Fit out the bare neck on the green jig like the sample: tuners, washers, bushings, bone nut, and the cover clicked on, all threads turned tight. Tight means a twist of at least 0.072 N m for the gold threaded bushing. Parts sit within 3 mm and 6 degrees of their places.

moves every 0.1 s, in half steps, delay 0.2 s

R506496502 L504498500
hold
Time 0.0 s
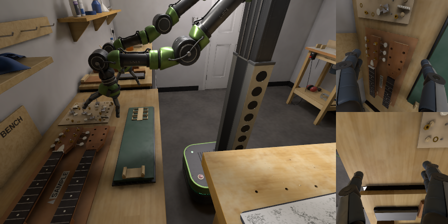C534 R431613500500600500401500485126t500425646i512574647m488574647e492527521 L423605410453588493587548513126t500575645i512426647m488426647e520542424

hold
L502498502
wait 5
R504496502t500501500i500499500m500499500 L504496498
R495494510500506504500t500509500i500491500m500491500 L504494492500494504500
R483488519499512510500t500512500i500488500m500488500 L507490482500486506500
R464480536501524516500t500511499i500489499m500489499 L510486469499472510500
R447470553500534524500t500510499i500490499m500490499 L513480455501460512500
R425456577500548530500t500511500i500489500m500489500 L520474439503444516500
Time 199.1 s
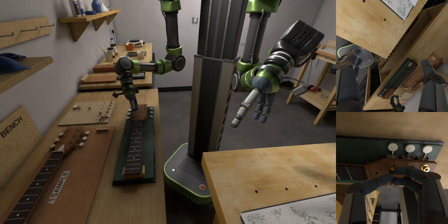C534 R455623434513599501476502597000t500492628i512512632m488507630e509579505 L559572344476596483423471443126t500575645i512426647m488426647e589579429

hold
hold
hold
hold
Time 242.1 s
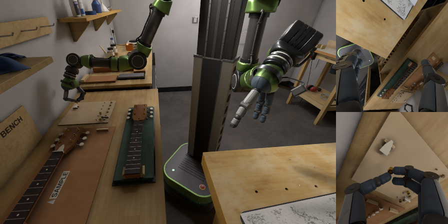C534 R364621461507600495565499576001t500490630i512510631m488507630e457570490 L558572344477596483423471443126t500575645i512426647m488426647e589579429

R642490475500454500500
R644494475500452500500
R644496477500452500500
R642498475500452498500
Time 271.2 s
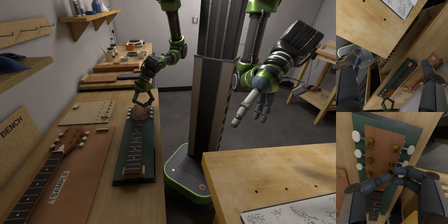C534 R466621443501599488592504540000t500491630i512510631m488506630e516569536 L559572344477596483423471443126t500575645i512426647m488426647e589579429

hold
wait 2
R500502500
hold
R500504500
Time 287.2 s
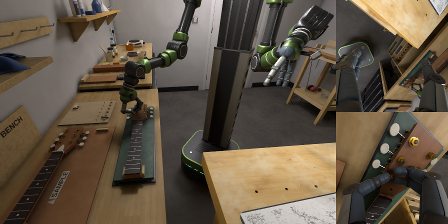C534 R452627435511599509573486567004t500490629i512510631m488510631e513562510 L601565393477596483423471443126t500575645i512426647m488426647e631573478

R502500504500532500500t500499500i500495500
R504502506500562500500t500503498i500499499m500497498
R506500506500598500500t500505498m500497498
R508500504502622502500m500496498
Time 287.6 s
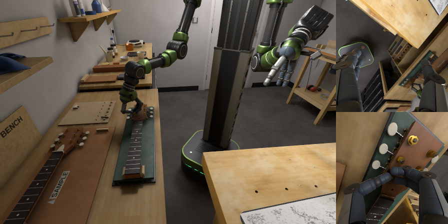C534 R453627435511599508579486560001t500489629i512505631m488510631e513562509 L601565393477596483423471443126t500575645i512426647m488426647e631573478

R510500503502638502500i500500499
R510500503502644502500t500505498i500499499m500495497
R508500501500648502500m500494497
R508500499500648502500t500506497i500499499
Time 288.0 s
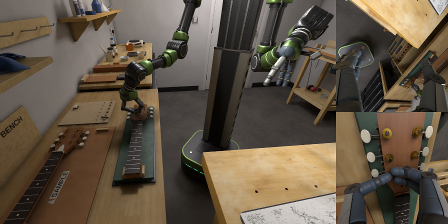C534 R454627435515599499599485491000t500491629i512506629m488511631e513559505 L601565393477596483423471443126t500575645i512426647m488426647e631573478

R506500498502648502500
R506500496502648500500i500498499m500492496
R504500496502648500500
R504500494502646500500
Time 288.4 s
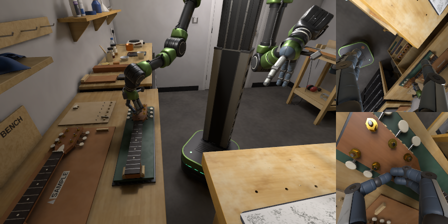C534 R455627434509599488562486423000t500491629i512505628m488511632e509554498 L601565393477596483423471443126t500575645i512426647m488426647e631573478

R502500494502646500500
R500500496500646498500
R500500496500648498500
R498500496500648498500
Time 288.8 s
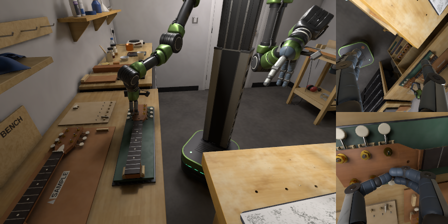C534 R455627433499599486497486401000t500491629i512504628m488511632e504548493 L601565393477596483423471443126t500575645i512426647m488426647e631573478

R496500498500648498500
R494500498500648498500
R494500500498648498500
R494500500498648500500
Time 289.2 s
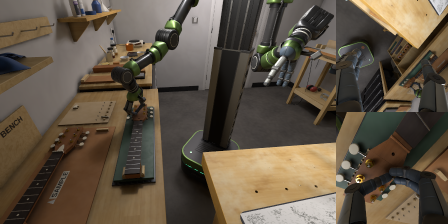C534 R454627432488599492421486441000t500491629i512504628m488511632e498543491 L601565393477596483423471443126t500575645i512426647m488426647e631573478

R494500502498648500500
R494500504498648500500m500491494
R494500506496648500500
R494500506496648500500
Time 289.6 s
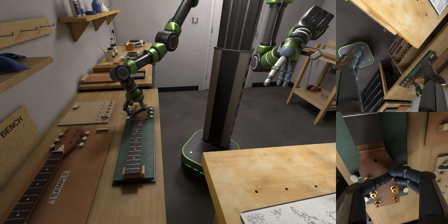C534 R453627432485599502401485506000t500491629i512504628m488511632e498546495 L601565393477596483423471443126t500575645i512426647m488426647e631573478

R494500508496650500500
R496500508496648500500
R497500510496646502500
R499500510496640502500
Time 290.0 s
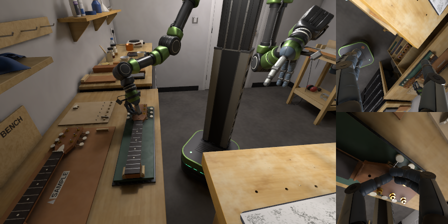C534 R452627433491599512436485575000t500492628i512504628m488511632e502553502 L601565393477596483423471443126t500575645i512426647m488426647e631573478

R499500508496622502500
R500500506496598502500t500504499m500492496
R500500504498562502500t500501500m500497499
R502500504498526502500t500499500i500501500m500501500
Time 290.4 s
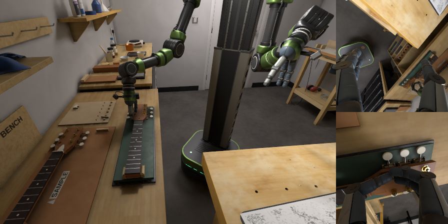C534 R452627434501599515503485599000t500492628i512504628m488511632e508559508 L601565393477596483423471443126t500575645i512426647m488426647e631573478

R502500502500480502500t500498500i500502500m500503500
R500498500500436502500t500496500i500504500m500504500
R500498496500396502500t500496500i500505500m500505500
R502498494500368500500t500497500m500502500
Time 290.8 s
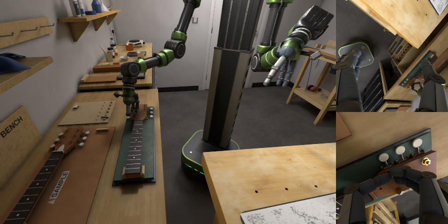C534 R452627434502599514515486598002t500490629i512505628m488513632e510560509 L601565393477596483423471443126t500575645i512426647m488426647e631573478

R502498492498352500500t500498500m500501500
R504496492498344498500t500498500
R506496494498342498500
R508496495498342498500
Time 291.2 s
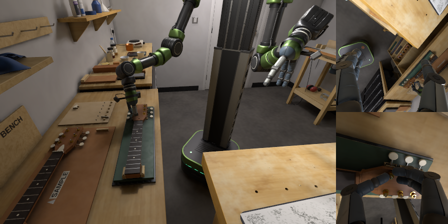C534 R452627434491599512440484578009t500486629i512509628m488516632e504555504 L601565393477596483423471443126t500575645i512426647m488426647e631573478

R510496497498342498500i500503501m500499499
R512496499500342498500i500504502
R512496501500342498500t500500501
R512496503502342498500
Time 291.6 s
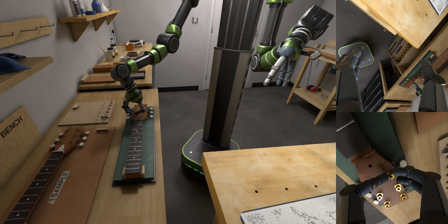C534 R453627432485599501401485505011t500485629i512511629m488515632e499548497 L601565393477596483423471443126t500575645i512426647m488426647e631573478

R512496505502342498500m500499499
R509498509502342498500i500501501
R509498509502340498500
R507498510502340498500
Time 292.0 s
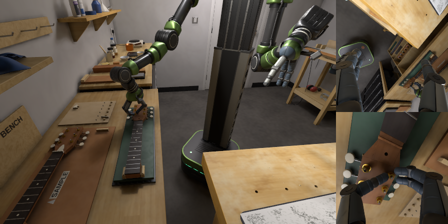C534 R454627432488599490425485436012t500485629i512513630m488515631e498544492 L601565393477596483423471443126t500575645i512426647m488426647e631573478

R505496512502340500500
R503498512502342500500
R499498514502342502500
R499498512502342502500
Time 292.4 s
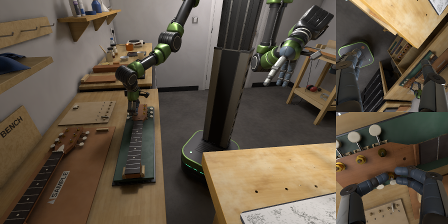C534 R455627433500599485501485401012t500485630i512513631m488514631e503547492 L601565393477596483423471443126t500575645i512426647m488426647e631573478

R497498512502342502500
R495498510502342502500
R493498510502340502500
R492498507502342502500
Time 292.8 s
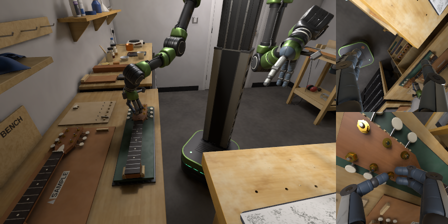C534 R455627434511599490576485436012t500485630i512513631m488514631e509554498 L601565393477596483423471443126t500575645i512426647m488426647e631573478

R490498505500344502500
R490498501500350502500
R492500499498370502500
R492500499498396502500t500504500i500496500m500496500
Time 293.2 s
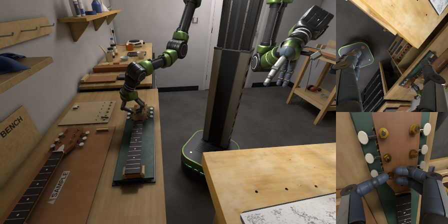C534 R454627435515599504595485526012t500485630i512513631m488514631e513561507 L601565393477596483423471443126t500575645i512426647m488426647e631573478

R494500500498434502500t500505500i500495500m500495500
R498500502t500505500i500495500m500495500
Rt500505500i500495500m500495500
R502500504500502500500t500500499i500495500m500500499
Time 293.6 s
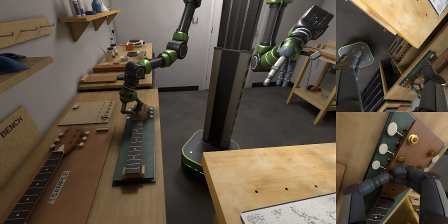C534 R452627435511599510575486564005t500489630i512510631m488511631e513561509 L601565393477596483423471443126t500575645i512426647m488426647e631573478

R502500504500530500500t500502498i500499499m500498498
R504500506500564500500t500505496i500499498m500496497
R506500506500598500500t500506497i500499498m500495498
R508500504500624500500t500503498i500500499m500496498
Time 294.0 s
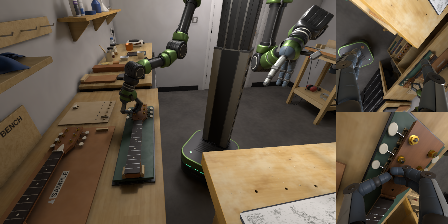C534 R453627435512599508581486557001t500490629i512506630m488511631e513561509 L601565393477596483423471443126t500575645i512426647m488426647e631573478

R510500503500638502500t500503499
R510500501500644502500t500504498i500499500m500495497
R508500501500648502500m500494497
R508500499502640502500t500505498
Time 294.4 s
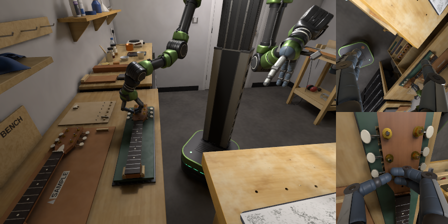C534 R454627435515599500599485501001t500491628i512506629m488511631e513560506 L601565393477596483423471443126t500575645i512426647m488426647e631573478

R504498500502604502500t500505497i500499499
Ri500499499m500493496
hold
Rt500504498
